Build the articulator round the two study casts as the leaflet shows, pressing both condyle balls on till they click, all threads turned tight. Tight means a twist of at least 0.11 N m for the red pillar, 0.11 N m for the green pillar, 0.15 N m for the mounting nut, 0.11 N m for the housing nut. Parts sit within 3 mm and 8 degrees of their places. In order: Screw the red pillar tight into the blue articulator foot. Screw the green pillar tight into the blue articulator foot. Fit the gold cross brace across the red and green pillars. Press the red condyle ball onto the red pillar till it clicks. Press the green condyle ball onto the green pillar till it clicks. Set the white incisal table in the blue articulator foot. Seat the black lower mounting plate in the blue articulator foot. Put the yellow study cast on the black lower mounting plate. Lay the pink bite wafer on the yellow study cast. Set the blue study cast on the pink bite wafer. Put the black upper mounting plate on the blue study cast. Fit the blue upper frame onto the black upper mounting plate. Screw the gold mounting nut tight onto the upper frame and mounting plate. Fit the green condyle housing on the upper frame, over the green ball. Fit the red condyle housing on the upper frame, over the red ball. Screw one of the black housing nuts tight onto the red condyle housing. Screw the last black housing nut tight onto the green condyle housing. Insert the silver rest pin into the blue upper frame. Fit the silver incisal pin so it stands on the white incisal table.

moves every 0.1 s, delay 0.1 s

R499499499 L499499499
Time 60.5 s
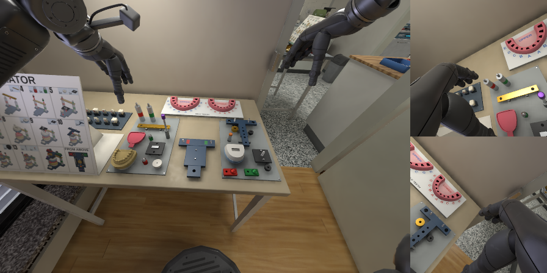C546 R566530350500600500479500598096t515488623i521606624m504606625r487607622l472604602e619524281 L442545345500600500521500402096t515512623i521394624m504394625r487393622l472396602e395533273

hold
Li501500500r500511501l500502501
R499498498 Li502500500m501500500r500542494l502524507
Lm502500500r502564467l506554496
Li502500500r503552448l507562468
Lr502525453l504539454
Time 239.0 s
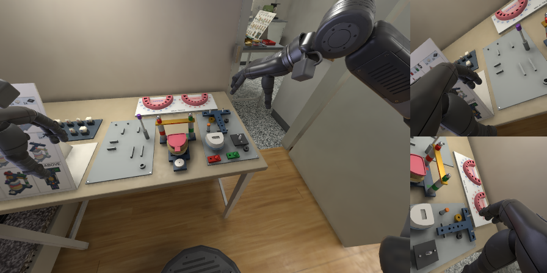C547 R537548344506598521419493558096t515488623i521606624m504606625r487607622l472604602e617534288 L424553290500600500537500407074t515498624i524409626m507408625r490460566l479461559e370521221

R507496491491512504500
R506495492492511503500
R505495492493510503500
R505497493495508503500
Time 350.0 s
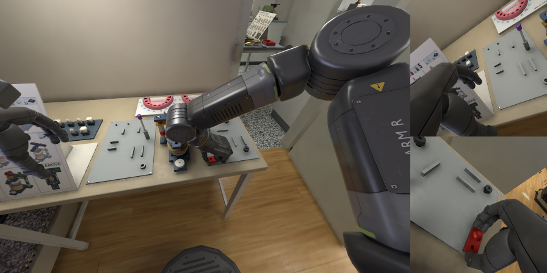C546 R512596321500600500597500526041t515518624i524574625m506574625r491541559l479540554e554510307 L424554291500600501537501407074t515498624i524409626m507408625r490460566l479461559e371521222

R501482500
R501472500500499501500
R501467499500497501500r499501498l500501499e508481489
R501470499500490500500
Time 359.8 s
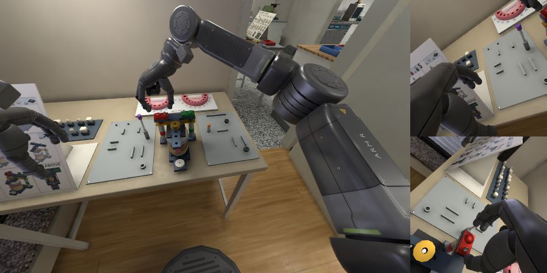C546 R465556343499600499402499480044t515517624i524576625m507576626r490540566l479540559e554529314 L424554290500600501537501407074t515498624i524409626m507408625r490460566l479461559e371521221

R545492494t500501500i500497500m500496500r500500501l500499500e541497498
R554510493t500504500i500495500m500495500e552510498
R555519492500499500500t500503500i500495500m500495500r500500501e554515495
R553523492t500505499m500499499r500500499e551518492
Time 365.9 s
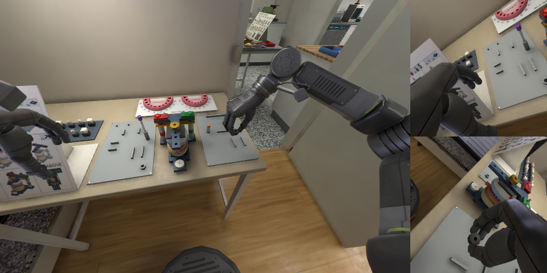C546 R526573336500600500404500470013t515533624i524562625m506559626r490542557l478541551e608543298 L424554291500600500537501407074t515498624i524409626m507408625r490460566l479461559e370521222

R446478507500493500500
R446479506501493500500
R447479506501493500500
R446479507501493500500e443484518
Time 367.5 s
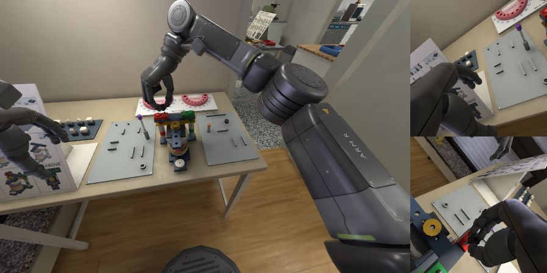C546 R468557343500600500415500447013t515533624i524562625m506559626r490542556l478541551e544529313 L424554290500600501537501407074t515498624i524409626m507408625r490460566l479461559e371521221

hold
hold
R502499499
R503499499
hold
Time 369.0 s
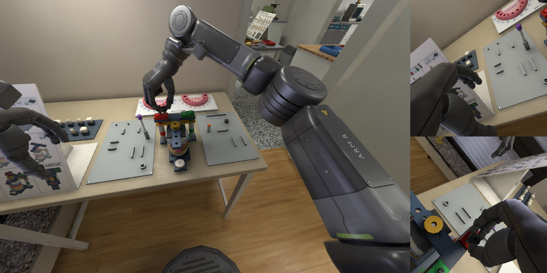C546 R468560344500600500415500447013t515533624i524562625m506559626r490542556l478541551e545530314 L424554290500600501537501407074t515498624i524409626m507408625r490460566l479461559e371521221

R501506499
Ri498491498m500493497r500501499
hold
R501499499
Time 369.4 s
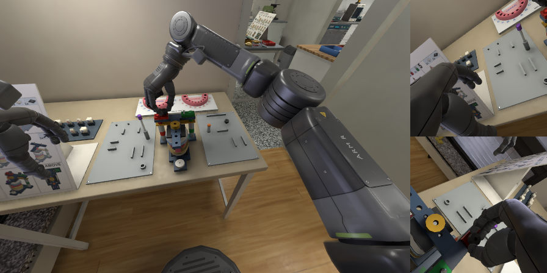C546 R468562344500600500415500447013t515532624i524561625m506559626r490542556l478541551e545532314 L424554290500600501537501407074t515498624i524409626m507408625r490460566l479461559e371521221

hold
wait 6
R502500499500521500500
R502500499500542500500
R503499499500553501500e551485498
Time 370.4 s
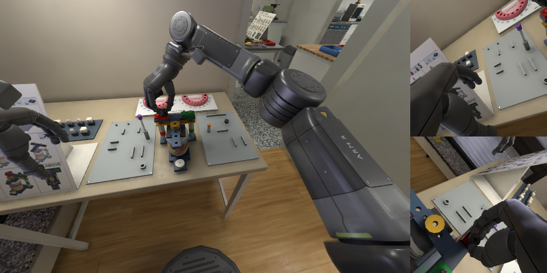C546 R468562344500600500414500448013t515532624i524561626m507559626r490543556l478541551e548532314 L424554291500600501537501407074t515498624i524409626m507408625r490460566l479461559e371521221

R502499498500554501500e539472492
R502500498500553501500e526462488
R501500498500551500500
R501500498500549500500
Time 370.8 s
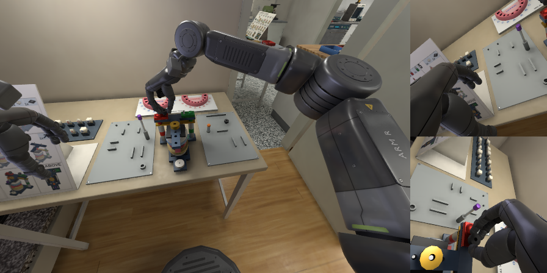C546 R468562344500600500403501523013t514532624i524561626m507559626r490543556l478541551e564522312 L424554291500600501537501407074t515498624i524409626m507408625r490460566l479461559e370521221

R501500498500550500500e486458482
R501500498501551500500t504515496
R501500498501554500500
R500500498501557500500e454473482
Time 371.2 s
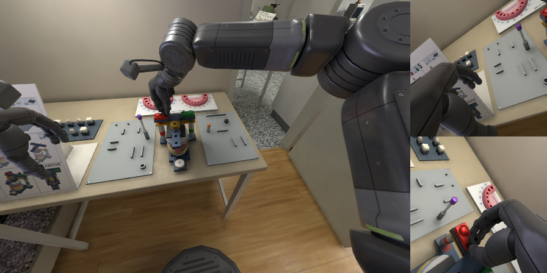C546 R468562344500600499439501579013t514532624i524561626m507559626r490543556l478541551e560507305 L424554291500600501537501407074t515498624i524409626m507408625r490460566l479461559e370521221

R500500499500558500500
R500500498500559499500
R500500499500559499500e444512495
R499500498501555499500t503512497i499494498m499495498e451531505
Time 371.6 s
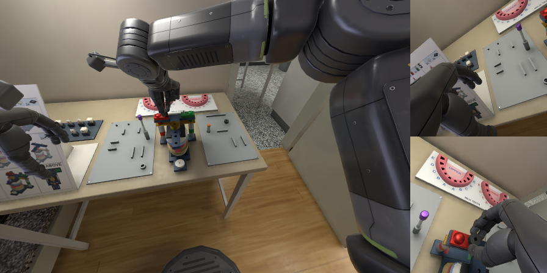C546 R468562344499600499511501599013t514532624i524561626m507559626r490543556l478541551e542500300 L424554291500600501537501407074t515498624i524409626m507408625r490460566l479461559e371521222

R500500498500536499500t501504499i500498499m500498499e469531509
Rt500499500i500501500m500501500
R500500499t500498500i500501500e496510504
R500500499500496500500t500498500i500502500m500502500e502509506
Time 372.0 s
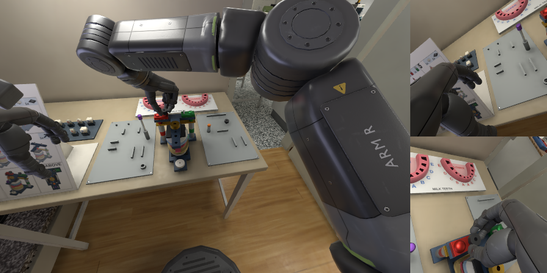C546 R468562344500600500558500581015t514531625i524562626m507560626r490543556l478541551e530508301 L424554291500600501537501407074t515498624i524409626m507408625r490460566l479461559e371521222

R500500499500478500500t500498500i500502500m500502500e522511513
R501499499500458500500t500496500i500504500m500504500
R502498499500445501500t500497500m500503499
R503497499500442501500m500503499
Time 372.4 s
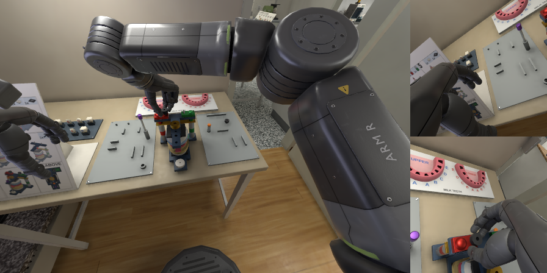C546 R468562343501600500535500594021t514528625i524564626m507564626r490543556l478541551e538511305 L424554290500600500537500407074t515498624i524409626m507408625r490460566l479461559e371521222

R502498499500442501500t501500500r500499502l500499502e550513511
R502499499500443500500t501501500m500501500r500498504
R502499500500445500500i500499500r500499503l500498505
R502499500500447501500r500499506
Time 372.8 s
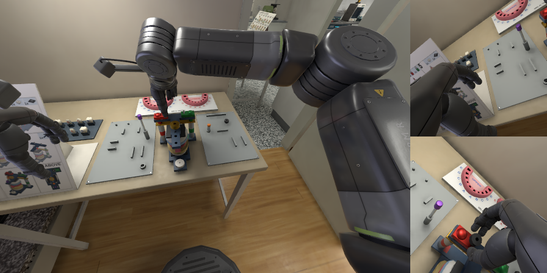C546 R468562343501600500458501591025t514527625i524567626m507567625r490542558l478541553e557516310 L424554291500600501537501407074t515498624i524409626m507408625r490460566l479461559e371521222

R502498501499447501500m500499500e517530508
R502498501499447501500r500500504l501500502
R501498500500447501500r500500502l501500502e490535509
R501499500500446501500r500500502
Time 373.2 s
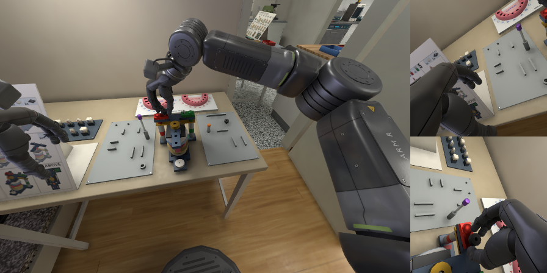C546 R468562344501600500408501540023t515527625i524566626m507566625r490541563l478539557e564527313 L424554291500600501537501407074t515498624i524409626m507408625r490460566l479461559e370521221

R501500500500445500500t500506500i500493500m500495500r500499502l500500502
R501500500500444500500
R500499499500454501500i500493499m500495500
R500498498500473501500t500501500i499499499m500495500
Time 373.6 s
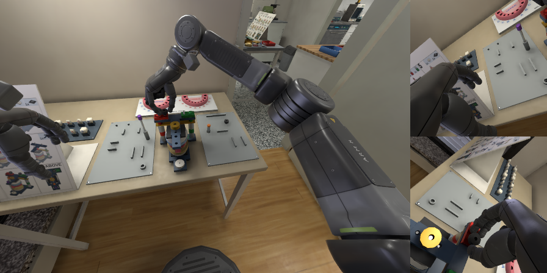C546 R468562344501600500405501468017t515531625i524562626m507562625r490540566l479539559e551537315 L424554291500600501537501407074t515498624i524409626m507408625r490460566l479461559e370521221

R502499499500502500500t500504499i499496499m500499500
R503499499501530499500t500511497i499494499m500498499r500500499l501500499
R503500499500547499500t501514496i499493498m500497498r500500497l501500497e546497502
R502499498500553500500i499493498m499495497
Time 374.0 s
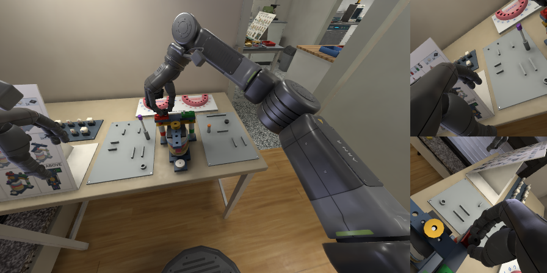C546 R468562344501600500407501462015t514531625i524560626m507561626r490540566l479539559e550538315 L424554291500600501537501407074t515498624i524409626m507408625r490460566l479461559e371521222

R501499498500553501500t503514496i498492498m499494497r500500497
R500499498501554501500t503515495i498492497m499493497r500500497l500500498
R500499499501554501500l500500498e510470493
R500499499501554500500r500500497l500501498
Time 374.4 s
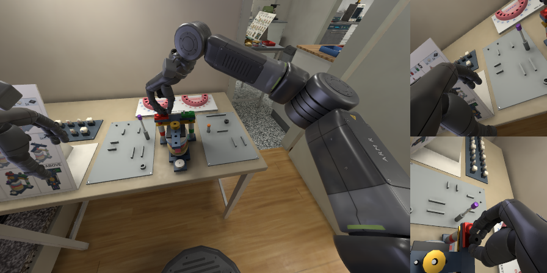C546 R468562344501600499403501523013t514532624i524560626m506561625r490540563l479539556e563532314 L424554291500600501537501407074t515498624i524409626m507408625r490460566l479461559e370521221

R500499499501555500500r500500497l501501498
R500499499501557500500i498491497l500501498
R500499499501557500500e462475491
R500498499501558500500r500501498l500501498
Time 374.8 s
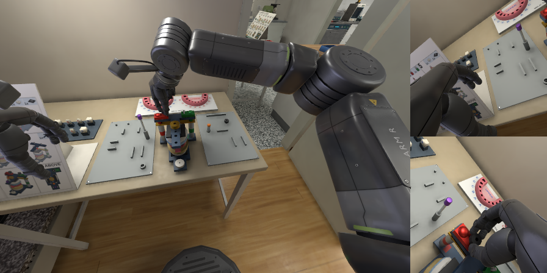C546 R468562344500600499444501583012t514533624i524560626m506561625r490540559l479540554e559520312 L424554290500600501537501407074t515498624i524409626m507408625r490460566l479461559e370521221

R500498499501559500500
R500499499500558499500e442493487
R501499499500555499500r499501499l500501499
R501498498500538499500
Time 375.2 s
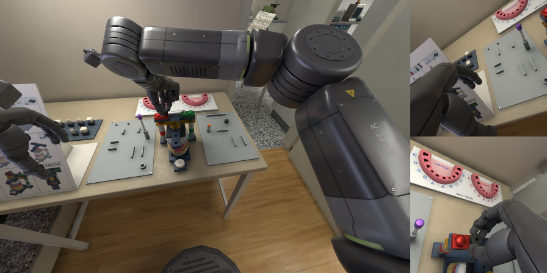C546 R468562344499600500529501596012t514533624i524560626m506561625r491541557l479541551e540515308 L424554291500600500537500407074t515498624i524409626m507408625r490460566l479461559e371521222

R501499499500518499500
R502499499t503514496r500502499
hold
hold
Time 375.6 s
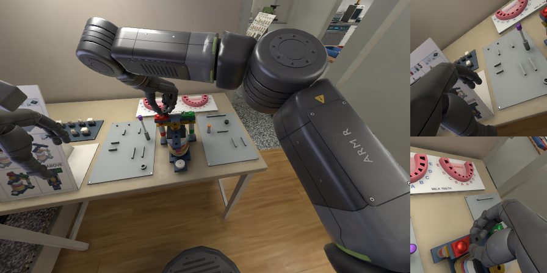C546 R468563344500600500560500580012t514533624i524560626m506561625r490542556l478542551e530516305 L424555291500600500537500407074t515498624i524409626m507408625r490460566l479461559e371521222

hold
hold
hold
Rt501508498i499495499m500496499
R501499499500499501500t500501500i500499500m500499500
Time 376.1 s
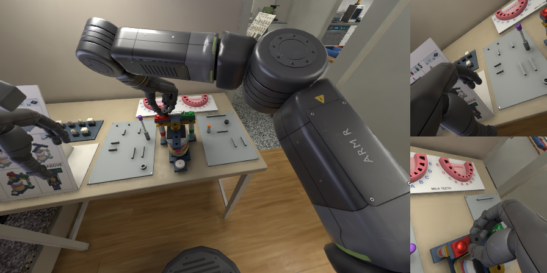C546 R468563344501600500559500580013t514533624i524560626m506561625r490543556l478542551e530516305 L424554291500600501537501407074t515498624i524409626m507408625r490460566l479461559e371521222

Rt500499500i500501500m500501500
R501499499500495500500t500498500i500501500m500502500
R501499499500477500500t500498500i500502500m500502500
R501499499500457500500t500497500i500502500m500503500e541496509
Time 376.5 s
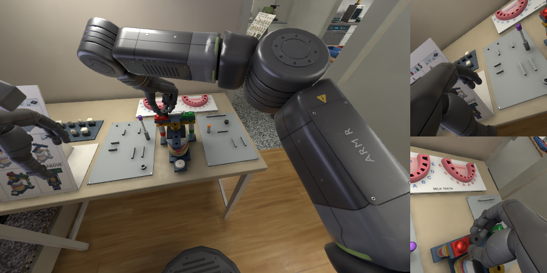C546 R468563344500600500555500584017t514531624i524562626m505563625r490543556l478542551e531516305 L424554291500600501537501407074t515498624i524409626m507408625r490460566l479461559e371521222

R503499499500446501500i500503500m500503500
R503499499500443500500
R502498500500442501500i500502500m500501500r500499502l500499501e550514511
R501499499500442501500t501500500r500498506l501498505
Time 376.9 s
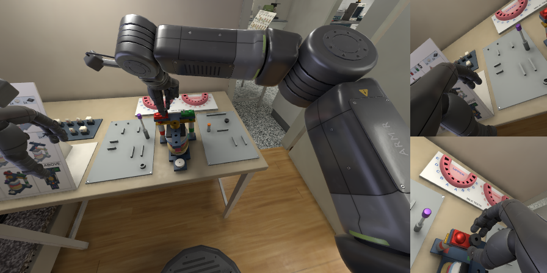C547 R468562343501600500486501599022t514528625i524565626m505566625r490543556l478542551e548515309 L424553290500600501537501407074t515498624i524409626m507408625r490460566l479461559e371521221

R501498499500443501500i500501499m501500500r500499505l500498504
R502499500500444501500r500499503l501498506e528527507
R502499501500446501500r500498504l500499504
R502499501500447501500l500499504
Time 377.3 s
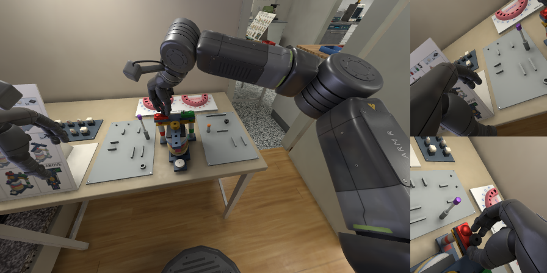C546 R468562343501600500421501562023t515528625i524566625m506566625r490541561l479539556e563524313 L424554291500600501537500407074t515498624i524409626m507408625r490460566l479461559e370521221

R501499500499447501500l500500502
R501499500499445500500t500501500m500499500r500501503
R501499500500444500500t500506500i500496500m500495500
R501499500500443501500e451506499
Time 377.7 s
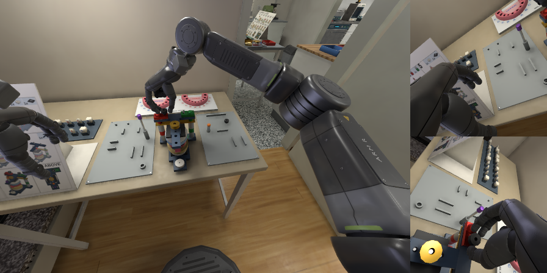C546 R468562344501600500400501504023t515528625i524566625m506566625r490539565l478539559e560534315 L424553290500600501537501407074t515498624i524409626m507408625r490460566l479461559e370521221

R501499499500455501500t500505500i500496500m500495500
R500499499500476501500t500500499i500495500m500499500
R501499499501505500500t500504499i499499500m500498499
R502499499501532499500t500511497i499498499m500496498r500500498l500500499
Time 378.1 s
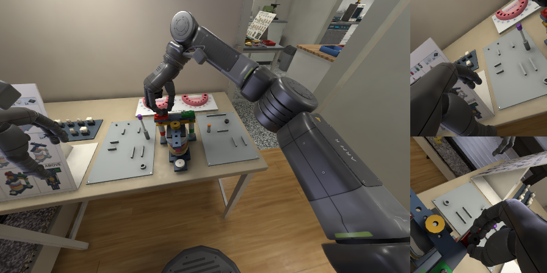C546 R468562344500600500415499448016t515530625i524562626m506561626r490540566l478539559e545536314 L424554290500600501537501407074t515498624i524409626m507408625r490460566l479461559e371521221

R503499499500549499500t501514496i499498499r500500497l501500497
R502499498500554501500t502512497i499497499e545488498
R501499498501554501500t502512496i499495498m499494497r500500497
R500499498501553501500t502513496i499493498m499493497r500500497l501501498
